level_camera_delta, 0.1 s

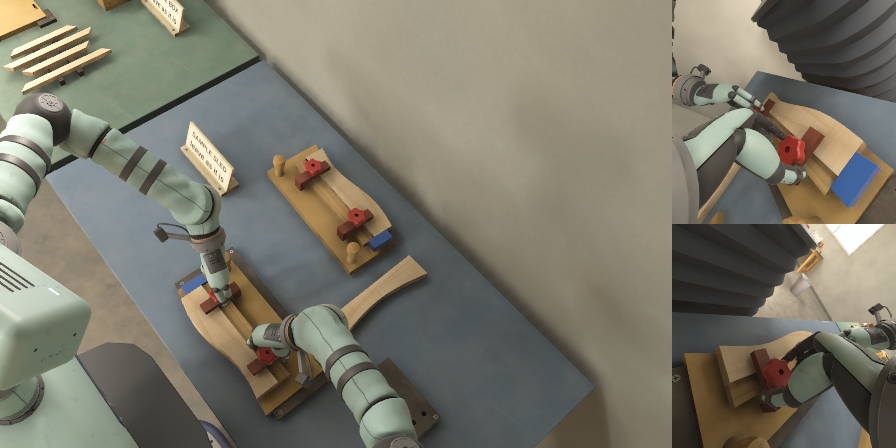R -69 1175 421, 1 100 0, -94 1 34, 28, tips 13 12 105, 13 68 105, 5 36 62. L -174 1174 545, -1 100 1, -46 -1 89, 28, tips 12 -11 105, 12 -67 105, 6 -37 62. Base. Camera 2066, 4 86 52, 100 -5 0

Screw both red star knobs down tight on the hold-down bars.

R499499499499455501500t501499500i500500500m500500500 L499500499500458499501t500500500i500499500m500500500 B500500500
